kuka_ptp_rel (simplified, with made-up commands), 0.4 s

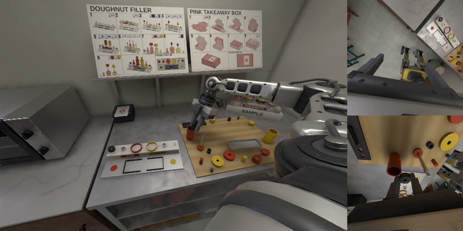R joints 65 86 -71 101 -72 77 -73, 378 -386 117, 4 37 -93, -99 10 0, 27. L joints 160 39 -119 93 -38 107 -131, 330 200 468, 0 0 -100, 0 -100 0, 110. Torso joints 437. Base. Head -38 36. Camera 109 -53 485, 64 -49 -59, -61 -79 0

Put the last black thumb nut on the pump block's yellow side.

R: PTP_REL {A1 4.98, A2 -8.91, A3 -4.08, A4 0.36, A5 -1.61, A6 4.26, A7 -6.33}
R: GRIP(1.4)
